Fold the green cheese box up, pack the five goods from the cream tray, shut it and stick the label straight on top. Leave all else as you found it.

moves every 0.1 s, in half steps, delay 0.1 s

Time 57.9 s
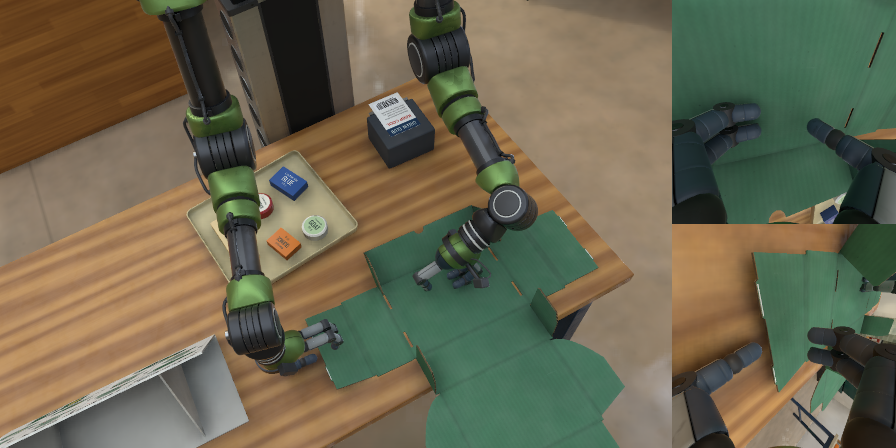C558 R468780358561574528568433530045t500469629i512531631m488531631e428714432 L524783391471595487412468464045t500532630i512469631m488470631e529714483

R566498529
R576498535
R580498537t500499501
R569496532
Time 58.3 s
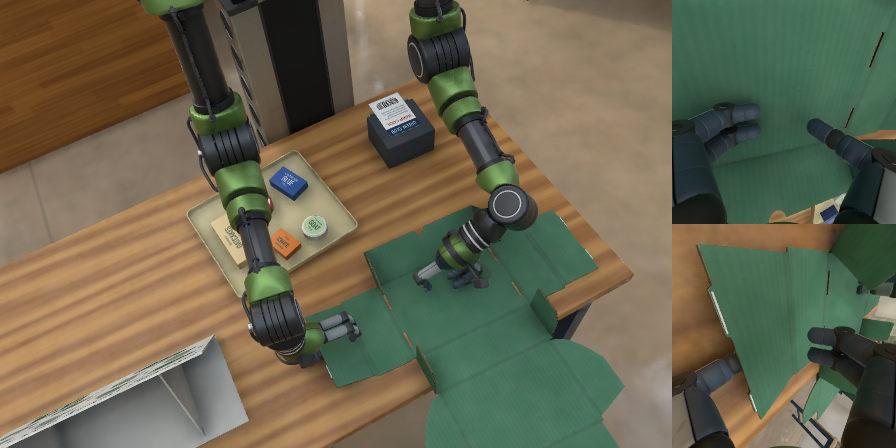C558 R477781363561574527568433530045t500469629i512531631m488531631e430715434 L524783391471595487412468464045t500532630i512469630m488470630e529714483

R553492523
R533478514 Lm500484504
R520462509t500503499
R518442510
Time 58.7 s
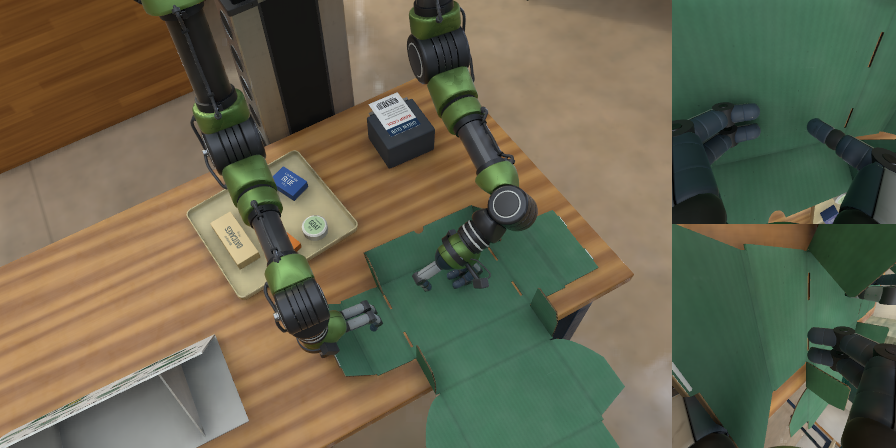C558 R486779367561575527568433530048t500466630i512531631m488531631e431715436 L524783391471595487412468464046t500532630i512469630m488469630e529714483

R527424512t500503499
R546412520t500503499 Lm500484505
R564408528
R587418540t500503499 Li500498504
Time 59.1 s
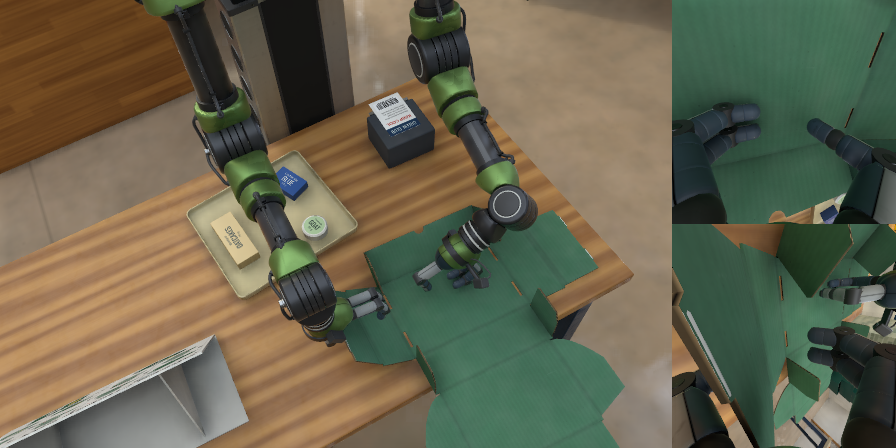C558 R490768369561574527568433530046t500467630i512531631m488531631e432715437 L524784391471595487412468464045t500532630i512469630m488470630e529714483

R600432541t500503499
R586458513
R561478474502498496500
R546490424503500493500
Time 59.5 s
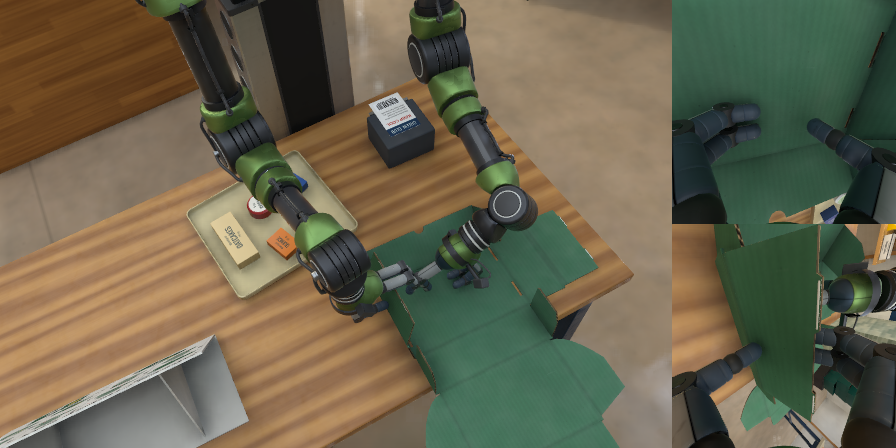C558 R505756374561575527568433530044t500469629i512531631m488531631e436715436 L524784391471595487412468464045t500532630i512469630m488470630e529714483

R544496390505500489500t500501500
R551494369504500486500 Li500497505
R558496366503500484500t500500501
R573504377494500480500t500499501
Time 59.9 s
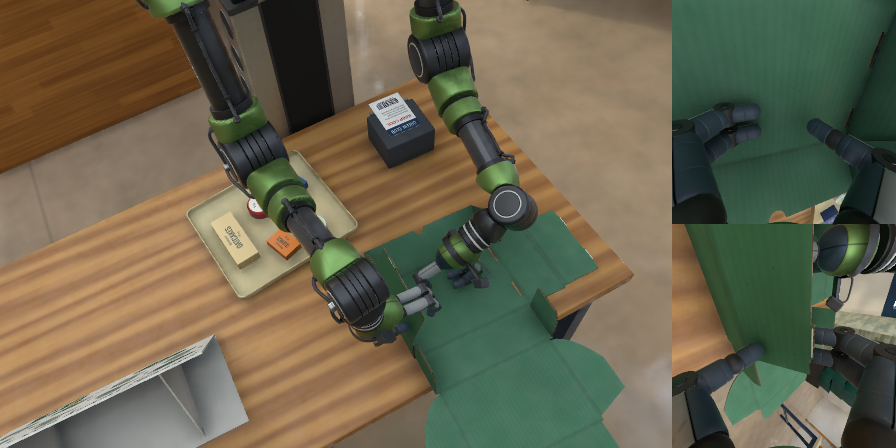C558 R513755359564571529564429529043t500470629i512531631m488531631e443709421 L524784391471595487412468464045t500532630i512469630m488470630e529714483

R583518394484500476500
R580544421480500476500t500499500
R567566446480500480500t500499500 Lm500483506
R542576475486502487500
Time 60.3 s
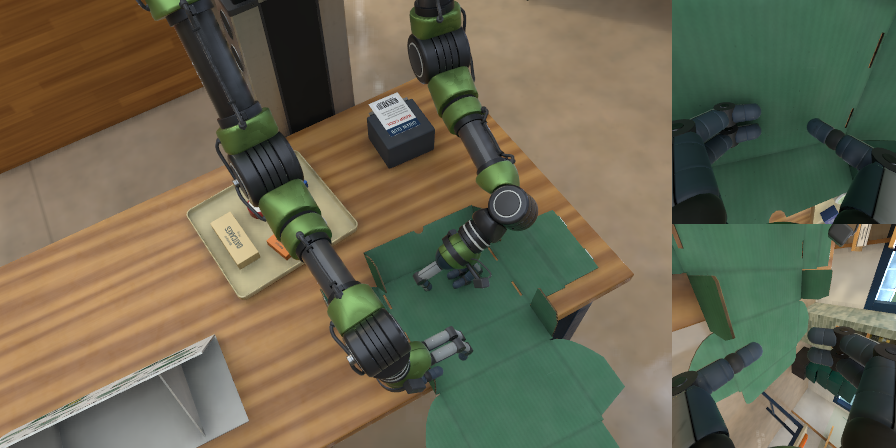C558 R526757341573563527555423533044t500470630i512531631m488531631e452698406 L524783391471595487412468464045t500532630i512470630m488470630e529715483

R516570498
R497552516 Li500497504m500483505
R491528526
R486500531499500502500
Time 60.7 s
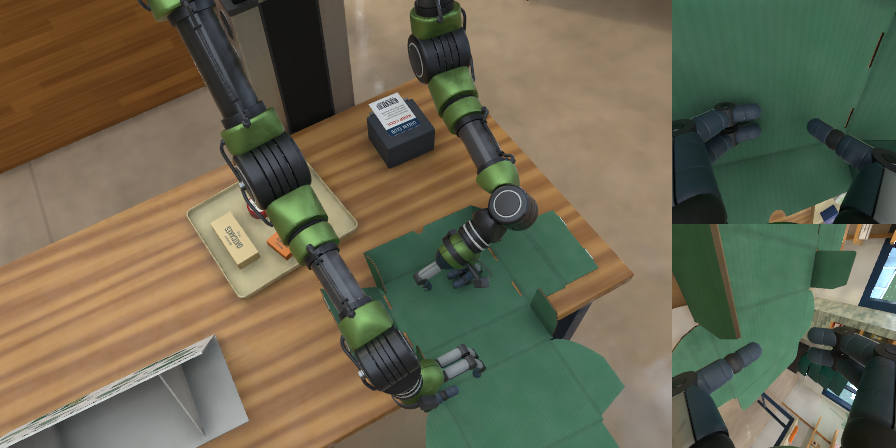C558 R530768338576560523550422537045t500469630i512531631m488531631e454695402 L524783391471595487412468464045t500532630i512470631m488470631e529715483

R485480535504500502500
R482462540505500502500
R479454548507500503500
R474456559511500505500
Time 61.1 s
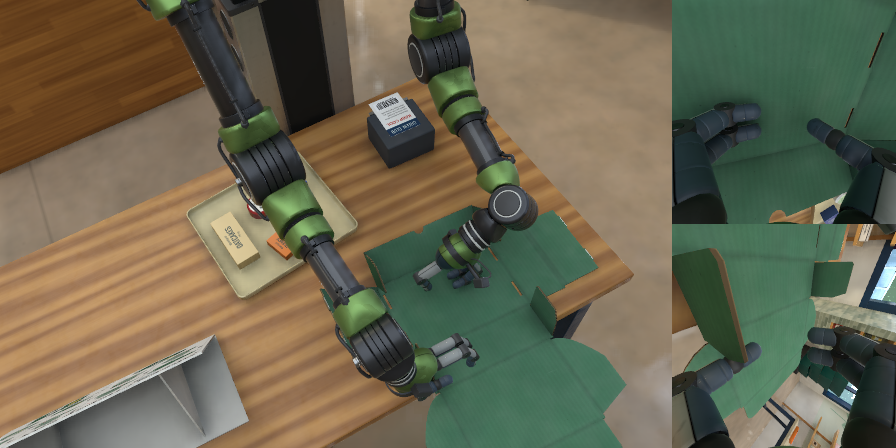C558 R528766343576561523551422537045t500469630i512531631m488531631e451700409 L524783391471595487412468464045t500532630i512470631m488470631e529715483

R471464566513500506500
R469474571515500506500
R467486575517500505500 Li500496503
R467500575517500505500t500499500
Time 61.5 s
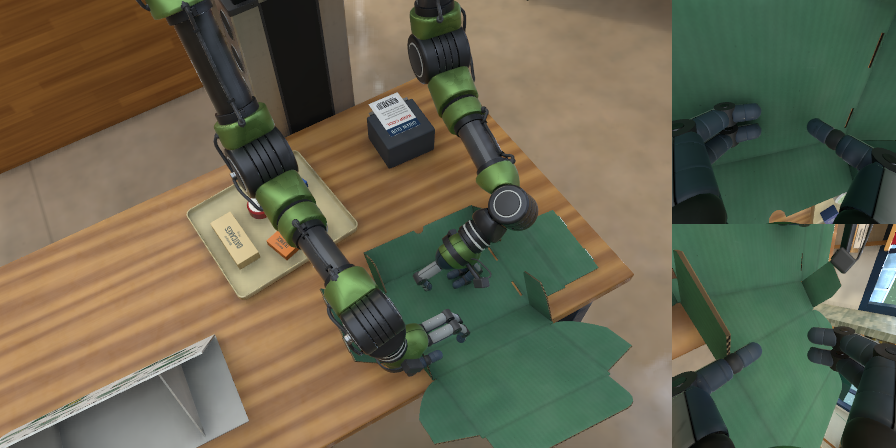C558 R524759353574562527553422533045t500469629i512531631m488531631e447706417 L524783391471595487412468464045t500532630i512470631m488470631e529715483

R469510576517500505500 Lm500482505
R470522574t500497501
R472530569
R478530549
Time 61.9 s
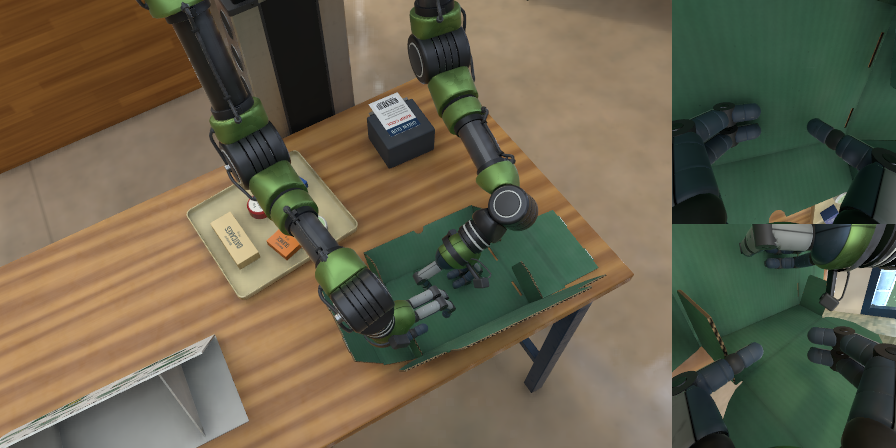C558 R519759364572562531556422527043t500470629i512531631m488531631e442710424 L524783391471595487412468464045t500532630i512469631m488470631e529714483

R488526527t500496501
hold
Rt500494502
R499514506 Lm500483505
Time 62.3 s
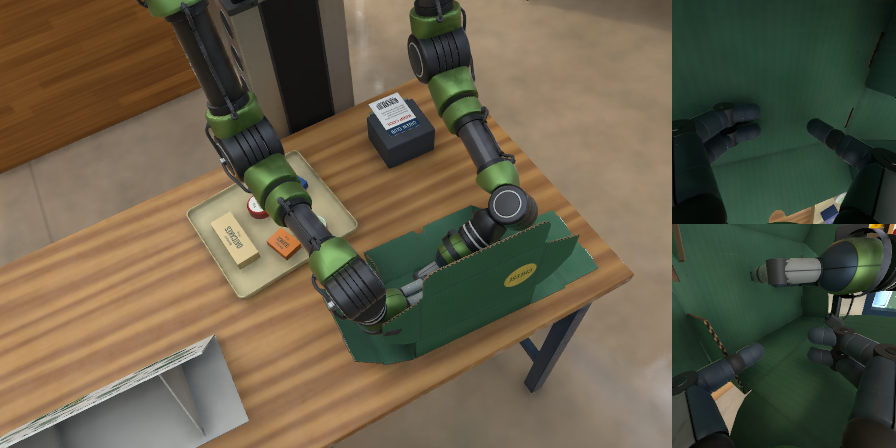C558 R516762370572562531556422527042t500472628i512531631m488531631e439712429 L524783391471595487412468464045t500532630i512469631m488469631e529714483

Rt500492503
Rt500491503 Li500497503
hold
Rt500490503 L495506511499500506500
Rt500490504 L493478516499498508500
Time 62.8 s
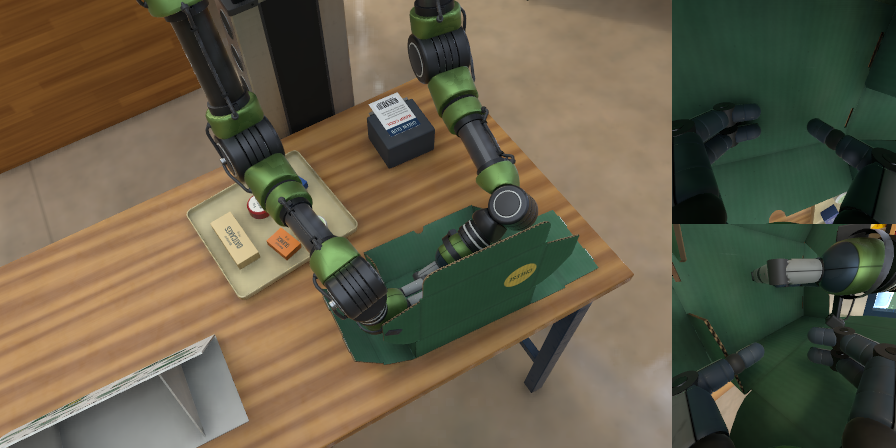C558 R516762370571563531557422528042t500472628i512531631m488531631e440712429 L524783391471595487412468464045t500532630i512469631m488470631e529714483

Rt500489504 L493434530498496510500
Rt500488504 L500386546494494513500i500499500
L515360570494496515500i500502498m500504498
Rt500488503 L534364598493498516500i500503497m500513496
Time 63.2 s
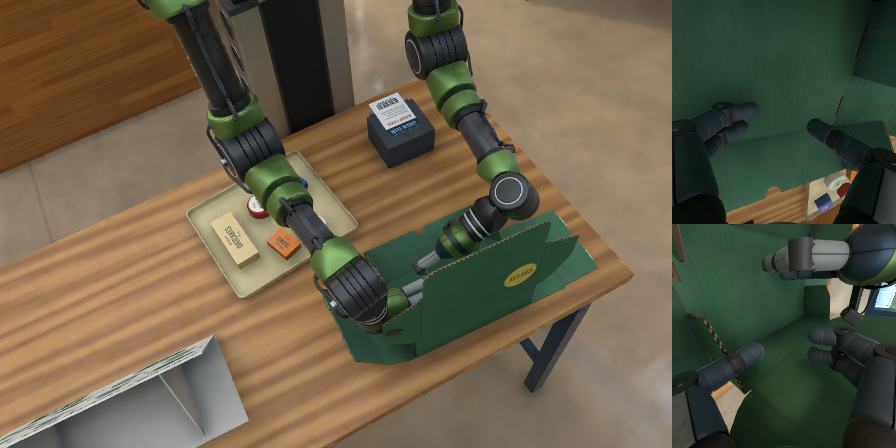C558 R516762370571563531557423527043t500471629i512531631m488531631e440713430 L523775394467593486414464463054t500532630i512467633m488454636e527716489

Rt500488503 L552398621494498515500m500514496
Rt500488503 L563444636494500513500m500509497
Rt500488503 L555492624498500510500
Rt500488503 L535530596
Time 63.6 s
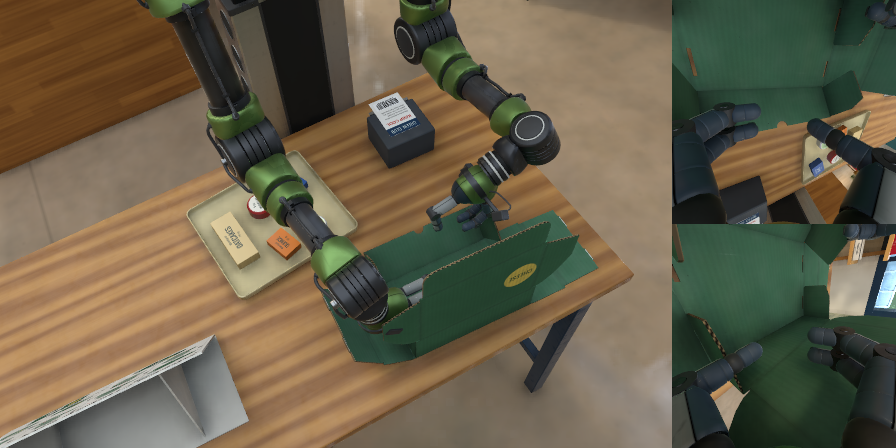C558 R516761370571563531557423527044t500469629i512531631m488531631e440713430 L530757412460590481418456463046t500532630i512470631m488468631e523718503

L521540546
L519526497502502501500
Rt500488503 L523508462
L525498443
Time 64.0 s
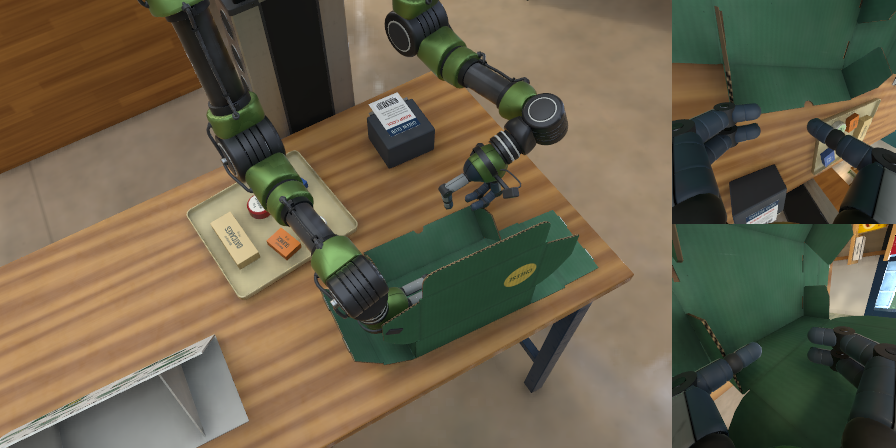C558 R516761370571564531557423528045t500469630i512531631m488531631e440712429 L536761423457588480419453464045t500532630i512470631m488469631e520718507

L527502438500500500500
L527508438
L526516440i500498501
L522522444
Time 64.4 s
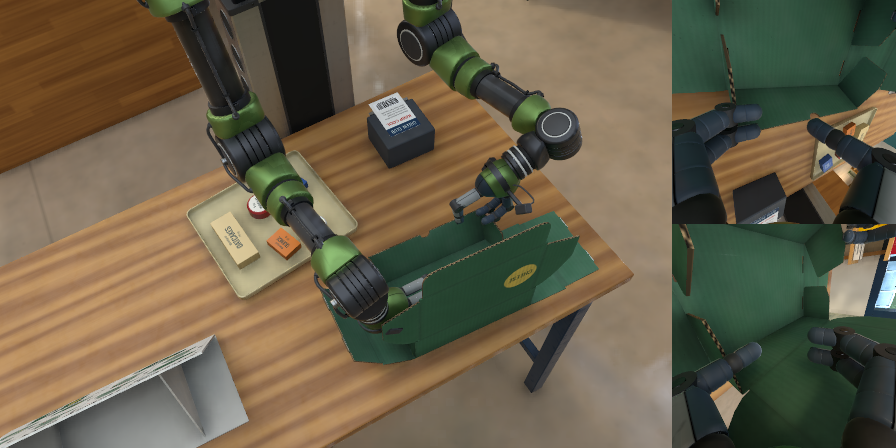C558 R516761370571564531557423527045t500469630i512531631m488531631e440712429 L540761413458588481419453464045t500532630i512471630m488469631e526717499

Rt500488502 L521522446501500498500
L522518444503500493500
L522514444506500487500i500498501
L520516445506500485500i500499500
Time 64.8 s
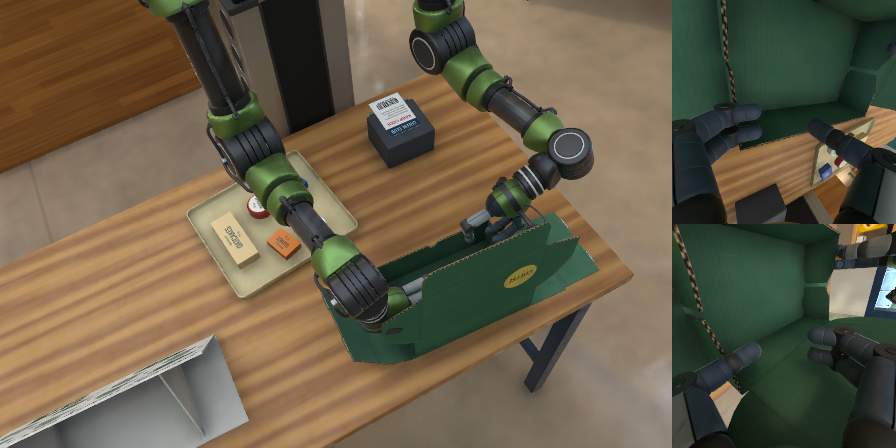C558 R516761370571564531558423527046t500468630i512531631m488531631e440712430 L544764404459589482419455463044t500532630i512469631m488471630e532716491

L516518453505500485500i500501500
L513518464503500488500i500501500m500498502
L508520477m500497502
Rt500489503 L505522489m500497502
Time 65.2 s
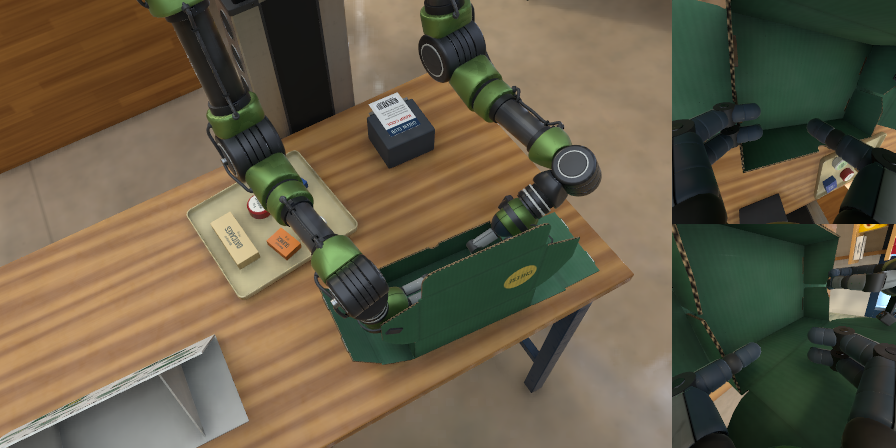C558 R516761370570564531558423527046t500468629i512531631m488531631e440712430 L548767396466593485415463462044t500532630i512469631m488471630e535714483

L501520498
L499516502500500500500m500496502
L497514503m500495503
Li500499500m500494503
